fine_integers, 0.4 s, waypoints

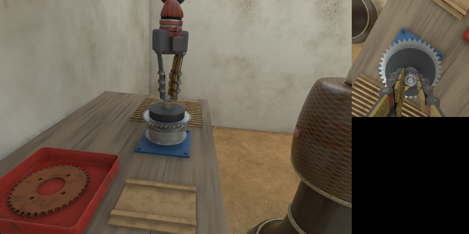R 645 175 175, 0 0 -100, 71 71 0, 21. Camera 465 744 356, 23 -89 -40, -96 -28 6
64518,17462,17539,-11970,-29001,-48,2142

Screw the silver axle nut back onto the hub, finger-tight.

64542,17454,17561,-23534,-20666,47,1559
